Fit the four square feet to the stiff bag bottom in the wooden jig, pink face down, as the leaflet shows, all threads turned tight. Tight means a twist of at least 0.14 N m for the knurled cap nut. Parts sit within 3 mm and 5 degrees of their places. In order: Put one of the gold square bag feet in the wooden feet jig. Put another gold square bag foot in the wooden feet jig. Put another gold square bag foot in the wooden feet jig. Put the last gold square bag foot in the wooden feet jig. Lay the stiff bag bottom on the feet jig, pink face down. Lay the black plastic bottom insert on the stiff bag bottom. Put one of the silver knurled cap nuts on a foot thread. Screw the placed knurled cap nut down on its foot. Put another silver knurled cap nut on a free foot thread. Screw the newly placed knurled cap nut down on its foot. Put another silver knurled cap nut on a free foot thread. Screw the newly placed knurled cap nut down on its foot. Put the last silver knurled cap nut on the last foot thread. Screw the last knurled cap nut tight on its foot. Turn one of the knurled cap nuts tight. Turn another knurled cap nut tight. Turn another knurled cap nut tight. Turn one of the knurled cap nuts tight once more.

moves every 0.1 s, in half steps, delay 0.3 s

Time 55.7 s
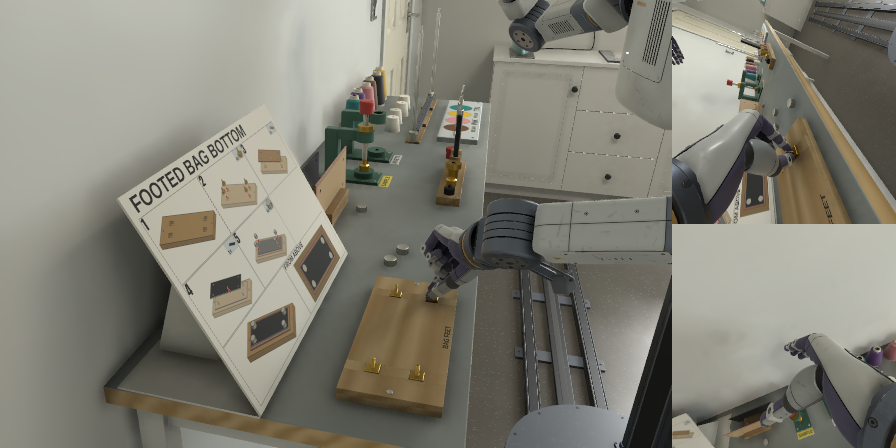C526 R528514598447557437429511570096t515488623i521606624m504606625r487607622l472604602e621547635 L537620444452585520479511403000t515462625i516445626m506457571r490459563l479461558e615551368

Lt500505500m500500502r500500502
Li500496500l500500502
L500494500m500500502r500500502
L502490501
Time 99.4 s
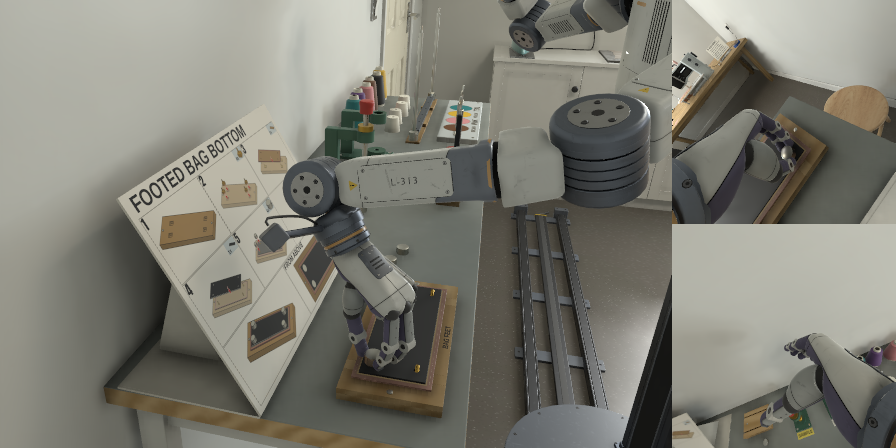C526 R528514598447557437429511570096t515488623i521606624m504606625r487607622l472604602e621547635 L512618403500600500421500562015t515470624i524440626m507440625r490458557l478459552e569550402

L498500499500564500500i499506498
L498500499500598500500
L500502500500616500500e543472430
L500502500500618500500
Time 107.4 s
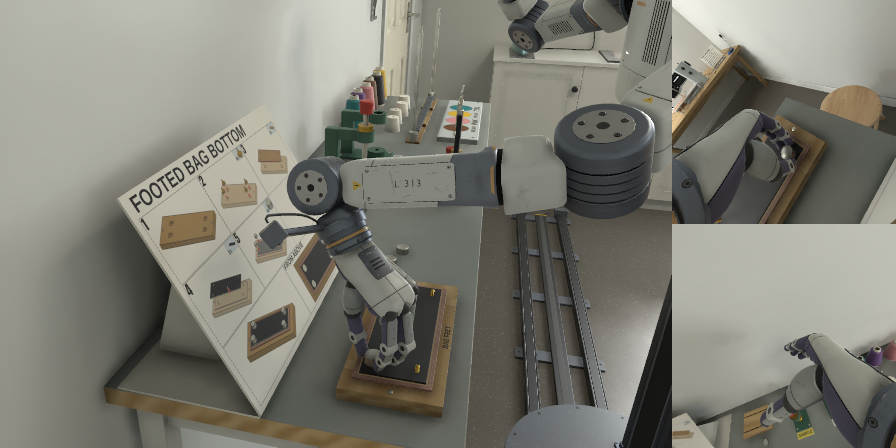C526 R527514598447557437429511570096t515488623i521606624m504606625r487607622l472604602e621547635 L512618403500600500427500569017t515470624i524438626m506437625r490460566l479461560e571553402

L500500500500618500500e556464427
L502500501500618500500t500488497i499507498m500505498r500500497
L502498501500618500500t500490497i499506498m500504498r500500497l500500498
L501500498502620501500t499491497i499505498l500500498
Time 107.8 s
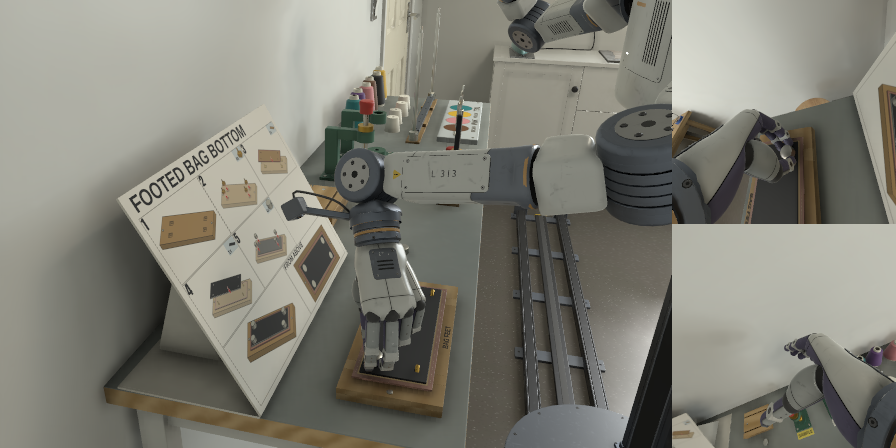C526 R527514598447557437429511570096t515488623i521606624m504606625r487607622l472604602e621547635 L512618403500600500480500598014t516468624i524439625m506438625r490460563l479461557e579549389

L501500498502618501500t499492498i499504499m500503499r500499497
L501498498502618501500t499493498m501502499l500499498e562458455
L501498498502600501500t499492498
L500498497502580501500t499494498r499499499
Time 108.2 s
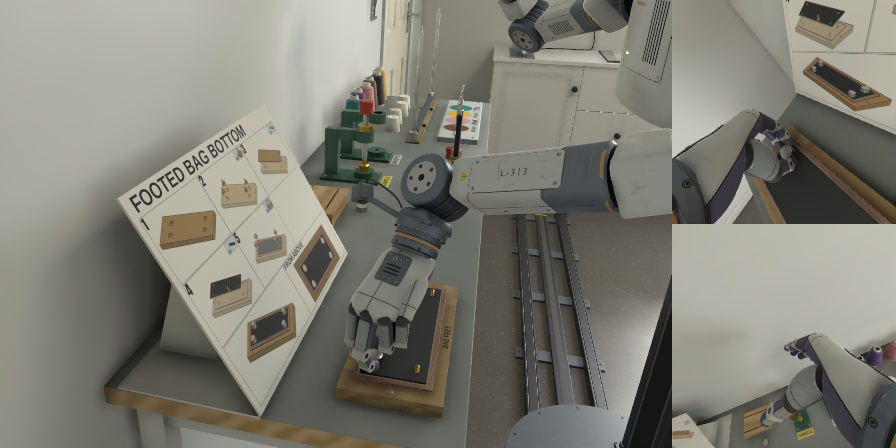C526 R527514598447557437429511570096t515488623i521606624m504606625r487607622l472604602e621547635 L512619403500600500569500573014t516468624i524439625m506439625r490460559l479461553e593542375

L498500499501566498500i499506498m500504498l500499499
L500500497501562498500e501478496
L500500497502556501500r500498499l500499500
L498498496502552501500t500491498i499506498m500505498l500499500
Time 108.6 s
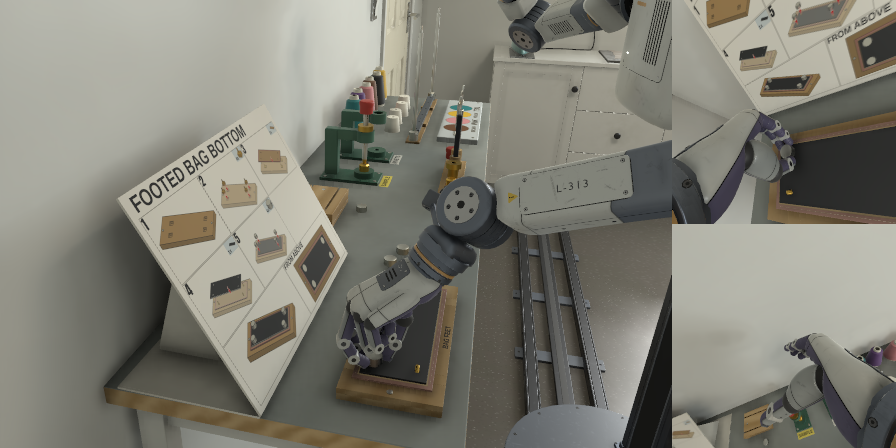C526 R528514598447557437429511570096t515488623i521606624m504606625r487607622l472604602e621547635 L513618403500600499599500514015t515468624i524438626m506437625r490459557l479460552e603535368

L498498496500548500500t500489497m500506498
L498498496501548498500i499507498
L497500498501550498500e494528508
L498498499500560500500t500490497i499506498e493546512
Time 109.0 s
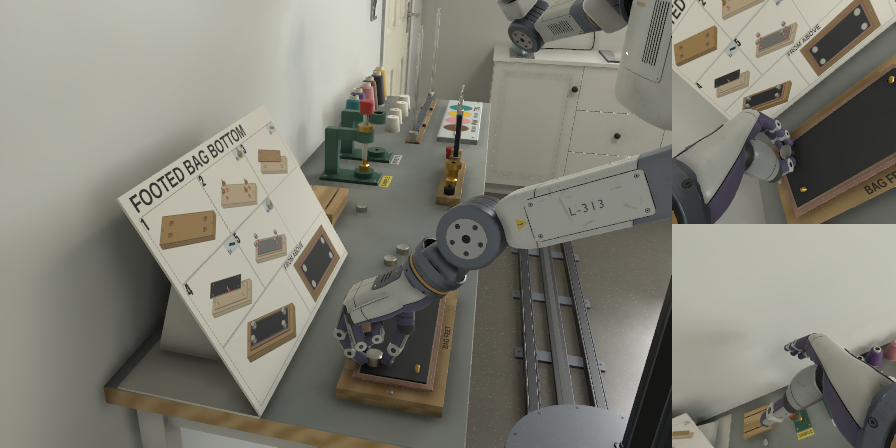C526 R527514598447557437429511570096t515488623i521606624m504606625r487607622l472604602e621547635 L513619403500600499594500467015t515468624i524439625m506438625r490457556l478459551e603532368

L498498499502570501500t500491497m499505498e484556520
L500498497502578501500t500492498
L498500499500594500500m500504499
L498500499500610500500
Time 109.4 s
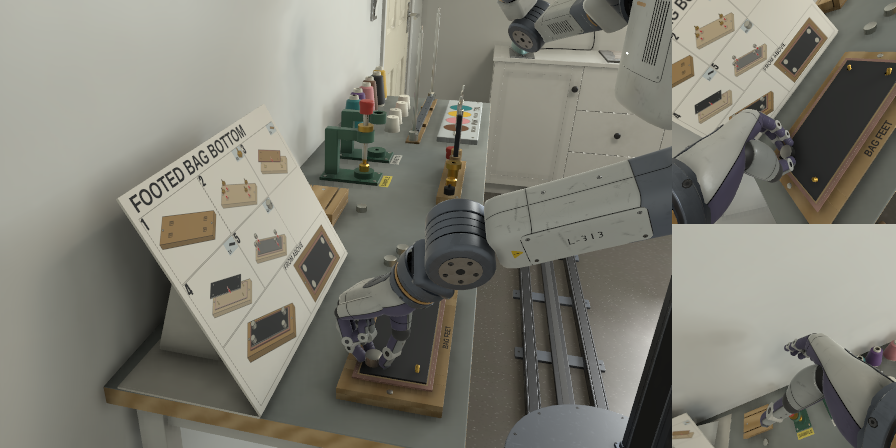C526 R527514598447557437429511570096t515488623i521606624m504606625r487607622l472604602e621547635 L513618403500600499575499434014t515468624i524439625m507438625r490457556l478458551e602537369

L498500499500618500500
L498500499498620499500
L498500499498618499500t501493498i499505499e384492623
L498498499497612500500
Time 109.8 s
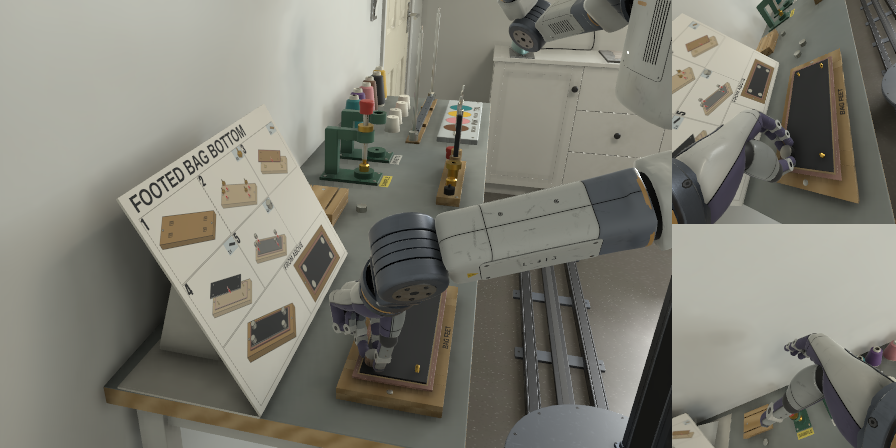C526 R528514598447557438429511570096t515488623i521606624m504606625r487607622l472604602e621547635 L513618403499600500519500402015t515468624i524439625m506438625r490457556l478458551e591546378

L498496499496572499500i499503499
L500498500497530498500t500493498m500503499
L500498497t499493498
Lt499494498
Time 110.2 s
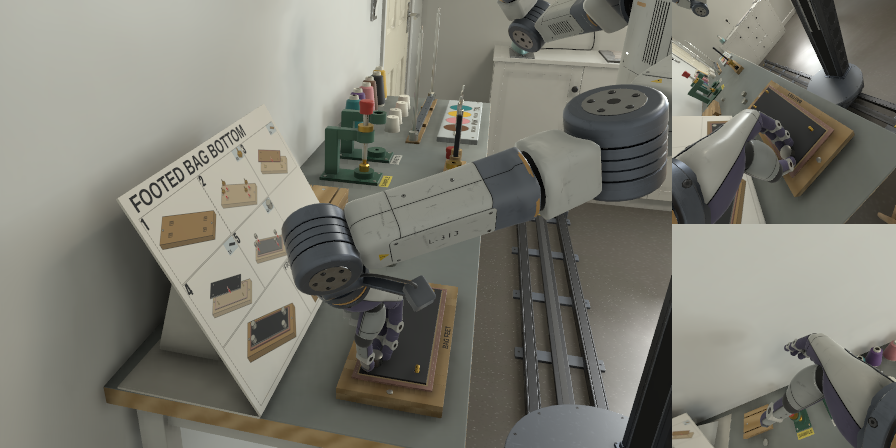C526 R527514598447557438429511570096t515488623i521606624m504606625r487607622l472604602e621547635 L512619403499600502448501415015t515468624i524439625m507438625r490457556l478458551e569546401

Lt500493498
L498498499497498500500t500496499i500502499m500502499
L498498499499494502500t501500500i500501500m500501500
L501500498499468502500t500502500i500498500m500498500
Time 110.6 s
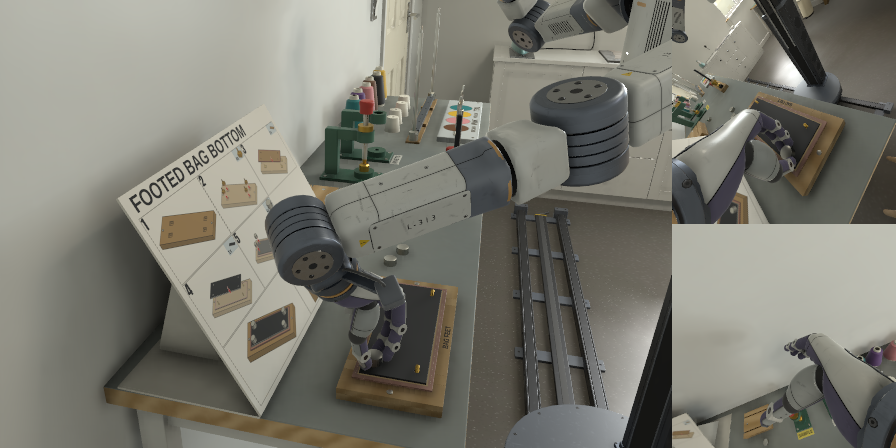C526 R528514598447557438429511570096t515488623i521606624m504606625r487607622l472604602e621547635 L512618403500600501430501428015t515469624i524439625m507438625r490457556l478458551e565546407

L501502498500424500500t500504500i500496500m500496500
L502500497500392500500e593500380
L502498497502380501500i500497500m500497500r500500501l500500501
L502498501502378501500i500498500r500502504l501502502
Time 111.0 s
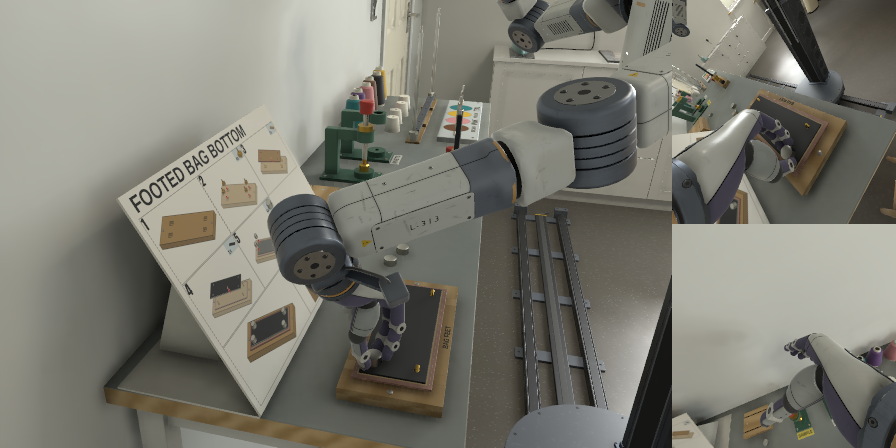C526 R527514599447557437429511570096t515488623i521606624m504606625r487607622l472604602e621547635 L512618403500600500433500426017t515470624i524438625m507438625r490457556l478458551e568546402

L500498503502378501500e605476413
L500498503502390501500l501502502
L503498502503410502500r500501504l501502502e563460453
L502500501502426501500r500501504l500500505
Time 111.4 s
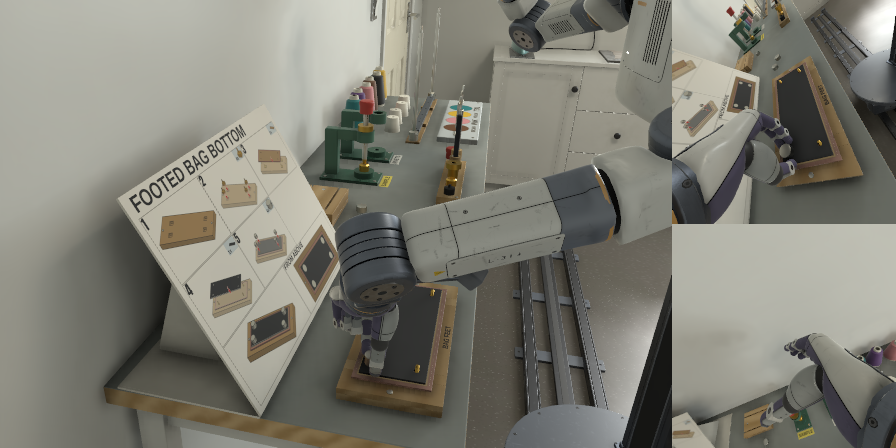C526 R528514598447557437429511570096t515488623i521606624m504606625r487607622l472604602e621547635 L512619402500600499501499400024t515473624i524435625m507434625r490457556l478458551e588546380

L500500500500432503500r500500504l500500504
L500500503500440503500r500499503
L500500503502444501500r500500502l500500502
L500500503501448498500r500500502e504482495
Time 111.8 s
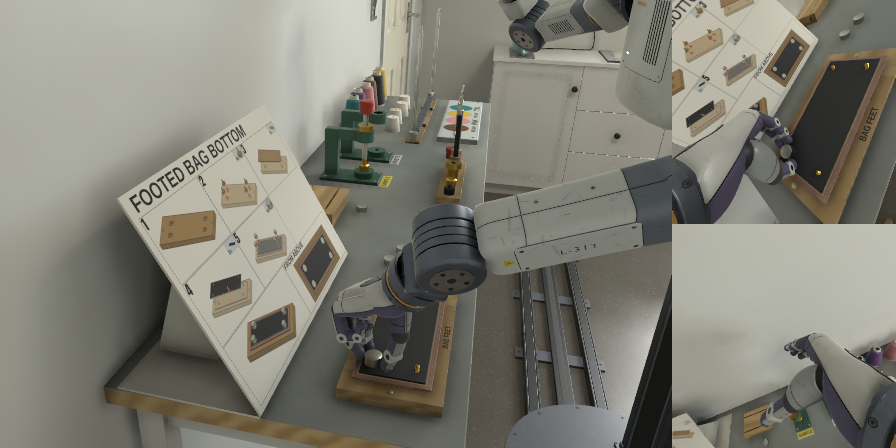C526 R528514598447557437429511570096t515488623i521606624m504606625r487607622l472604602e621547635 L513618403501600500572499431025t515473624i524434625m507433625r490460562l479461555e601538370

L500500500500448500500
L500500500500446500500r500500501
L500500500500438500500l501500501
L497498500500432500500
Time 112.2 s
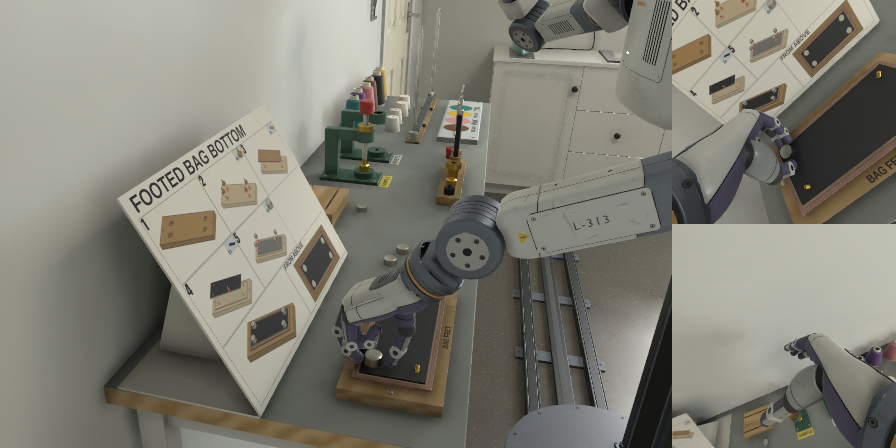C526 R528514598447557437429511570096t515488623i521606624m504606625r487607622l472604602e621547635 L513619403500600500592500461025t515473624i524434625m507433625r490459565l478461558e604535368

L497498500499428502500
L497500500500412500500
L497502500500394500500e446532536
L497502500500382500500
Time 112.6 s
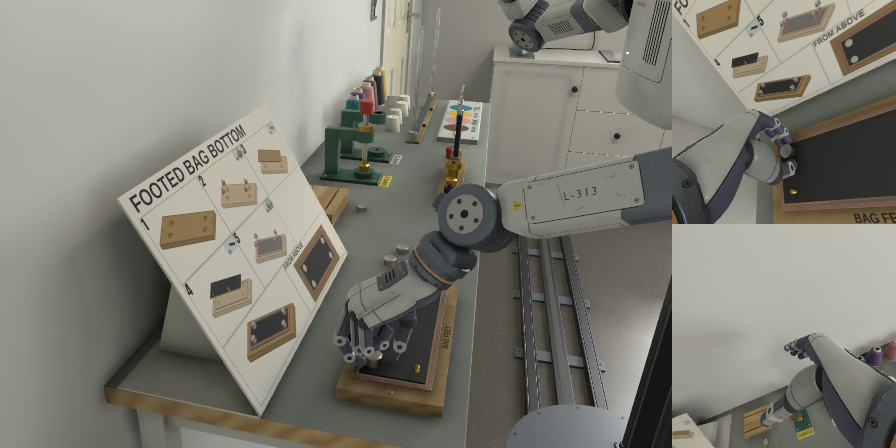C526 R528514598447557437429511570096t515488623i521606624m504606625r487607622l472604602e621547635 L513618403500600500600500501025t515473624i524434625m507433625r490460566l479461559e604536368

L497500500500378500500
L499500502498378499500e424538570
L499502502498378499500
L499500502500378497500
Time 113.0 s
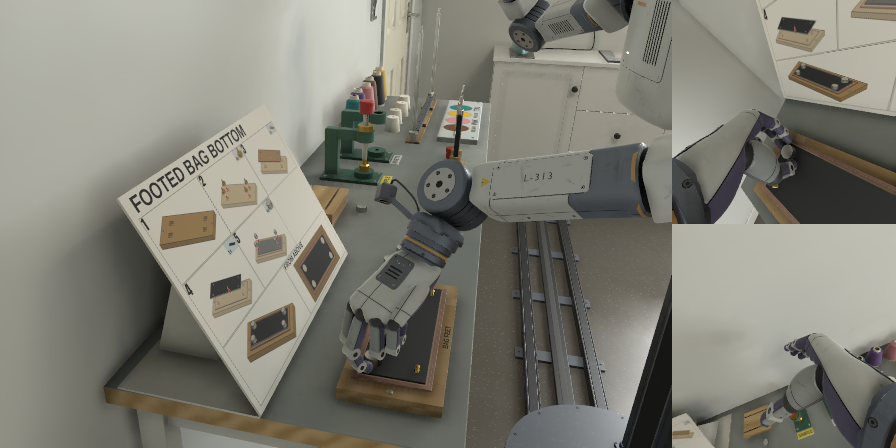C526 R528514598447557438429511570096t515488623i521606624m504606625r487607622l472604602e621547635 L512618403500600500571500571025t515473624i524434625m507433625r490460566l479461560e595542374

L500502500501378498500e441530578
L500502500501378498500
L500500500500384497500
L502500501500420497500
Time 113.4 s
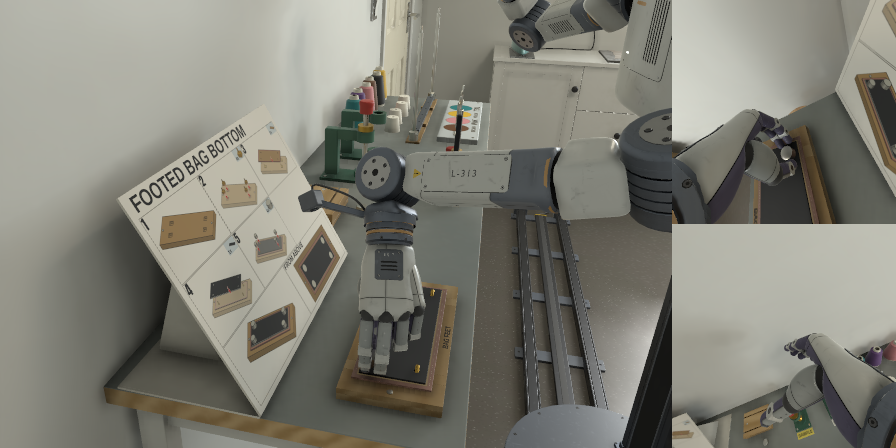C526 R528514598447557438429511570096t515488623i521606624m504606625r487607622l472604602e621547635 L512618403499600500492500600025t515473624i524434625m507433625r490460566l479461560e580550389

L502500501500466500500
hold
hold
hold
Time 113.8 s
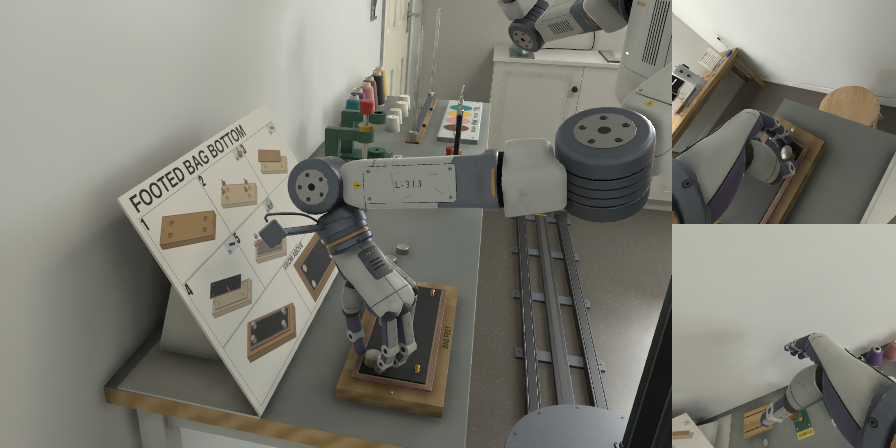C526 R527514598447557438429511570096t515488623i521606624m504606625r487607622l472604602e621547635 L512618403501600500425500566025t515473624i524434625m507433625r490460566l479461560e571554403

hold
hold
hold
L498500499
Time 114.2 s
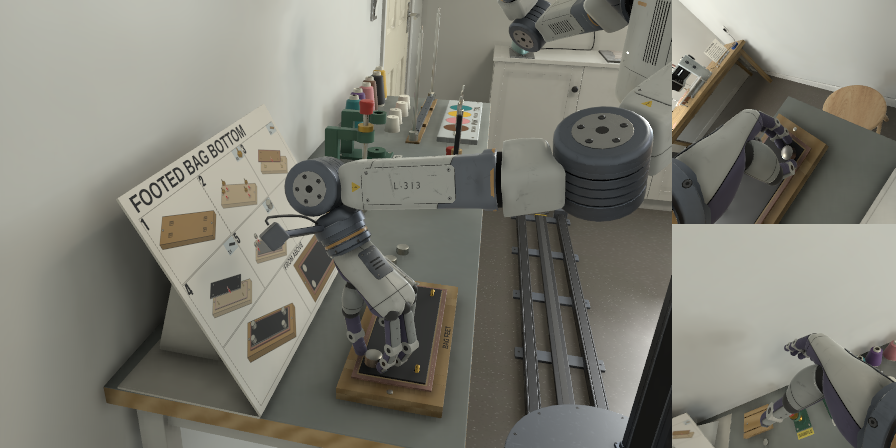C526 R528514598447557438429511570096t515488623i521606624m504606625r487607622l472604602e621547635 L512618403500600500423500563025t515473624i524434625m507433625r490460566l479461560e571554403

hold
hold
hold
L500500500500502500500t500496500i499505500m500505500
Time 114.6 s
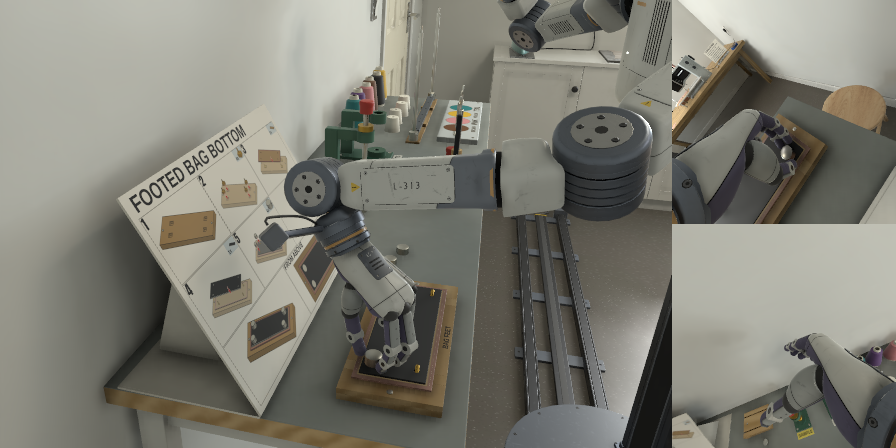C526 R528514598447557437429511570096t515488623i521606624m504606625r487607622l472604602e621547635 L512618403500600500423500564025t515473624i524434625m507433625r490460566l479461560e571554403

L500500500500504500500
L500500500500512500500t500496500m500505500
L500500500500526500500t500500499i500499500m500501500
L500500500500562500500t500495498i500502499m499503498r500500499l500500499e520486459
L499500502500596500500t501490497i499504498m499505497r500500497l500500497
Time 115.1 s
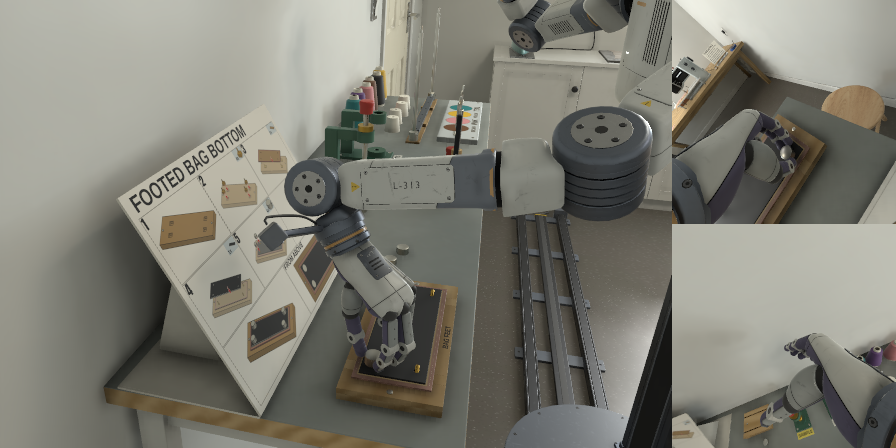C526 R528514598447557437429511570096t515488623i521606624m504606625r487607622l472604602e621547635 L512618403500600500424500565018t515470624i523438625m507437626r490460566l479461560e571554403

L502500501500614500500t501488497i499506498m499506497
L503500500500618500500t501487496m500507497r500500497
L503500500500616500500t500486496i499506499r500500497l501499497e560466425
L501500498500616500500i499506498
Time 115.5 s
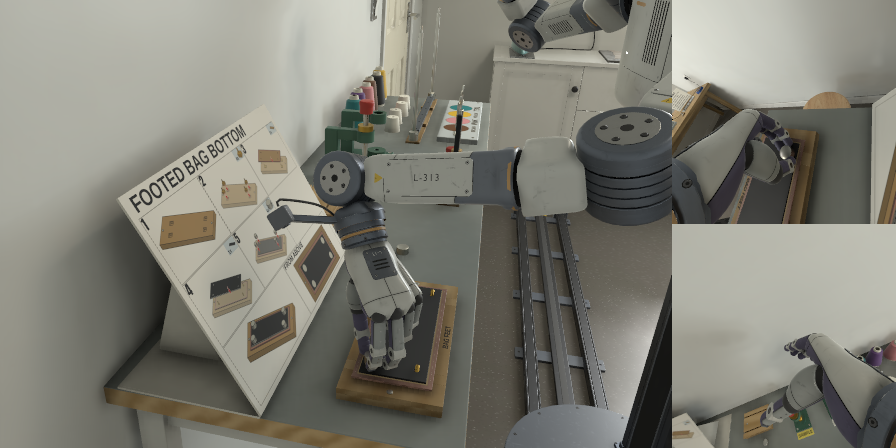C526 R527514598447557437429511570096t515488623i521606624m504606625r487607622l472604602e621547635 L512618403500600500466500594015t516468623i523439624m506438625r490460564l479461558e575552396

L501498498500618500500t499485496i499507498m500507498r500500497
L501498498500618500500r500500497l500500498
L501500498502618501500
L500500497502614501500t498486495m500507497r500499497l500500498e559460458
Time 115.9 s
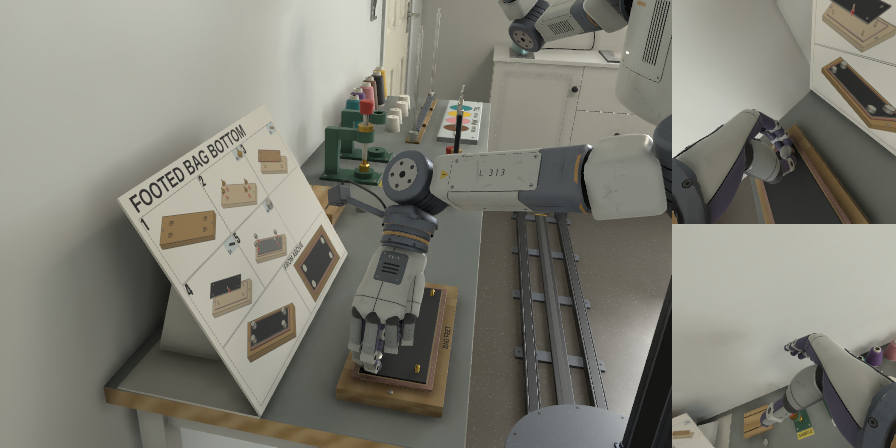C526 R528514598447557437429511570096t515488623i521606624m504606625r487607622l472604602e621547635 L512619403500600500539500592014t517468623i523439625m506438624r490460561l479460555e587546381

L500498497502596501500t498487496l500499498
L500500497502576501500t497489496i499506498m500506497e521468483
L498500496503564500500r499499499
L498500496503558500500t498491497m500506498r499499499l500499499
